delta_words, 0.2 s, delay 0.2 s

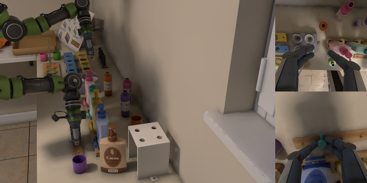R -247 779 1098, -1 100 4, -23 -5 97, 17, tips 0 -17 146, 12 18 147, -12 17 147. L -233 570 1545, 9 100 3, 21 1 -98, 35, tips 0 27 145, 12 -26 146, -12 -26 147. Base. Camera 812, 0 45 89, 100 0 0

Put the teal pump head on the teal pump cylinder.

R right 0 close 17t500525488i500483493m500481492 L right 0 open 1t500500499i500499500m500500500 B500500500
